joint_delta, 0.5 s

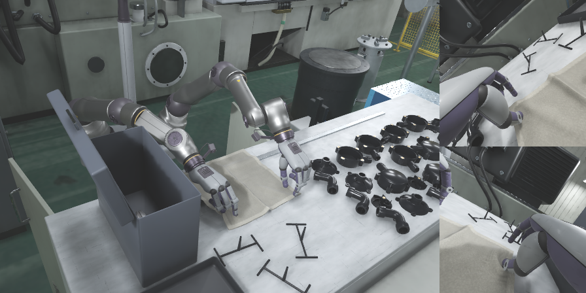R joints -35 71 42 -65 20 62, 761 205 33, 42 29 -86, 84 23 49, 17, tips 16 23 136, 25 77 138, 6 36 98, -11 31 88. L joints 6 37 64 -40 34 26, 708 437 33, 16 5 -98, -95 -27 -17, 16, tips 17 -25 137, 25 -77 138, 6 -36 98, -11 -30 88. Camera 1432 -78 764, -77 28 -57, 29 95 8

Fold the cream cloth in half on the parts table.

R509416647225489811498t500502500i500500500m500500500r500500500 L478454533464534569501t500500500i500500500m500500501r500500500
